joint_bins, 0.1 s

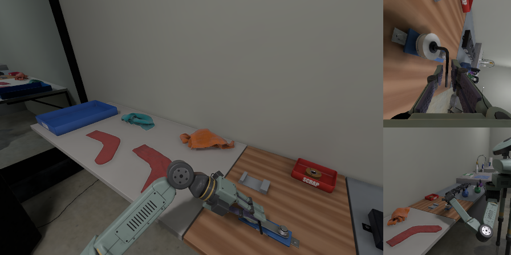R joints -78 62 71 129 64 74 -52, 589 -93 84, 4 -87 -50, 2 -50 87, 18. Torso joints 585. Base. Camera 246 18 524, 87 18 -46, 20 -98 0

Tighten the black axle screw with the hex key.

128 128 128 128 128 128 128 38 128 128 128 128
